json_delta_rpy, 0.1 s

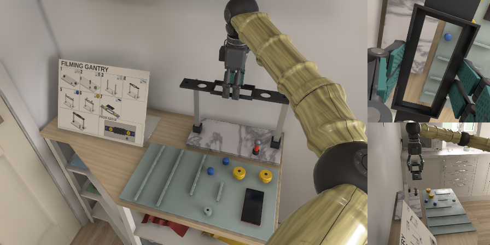R 886 0 294, -2 1 -100, -96 -27 1, 66. Camera 232 -277 765, 61 44 -66, 56 -83 -5

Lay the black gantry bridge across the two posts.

{"arm": {"position": {"x": 17.6, "y": 0.4, "z": -0.3}, "grip": 0.51}}
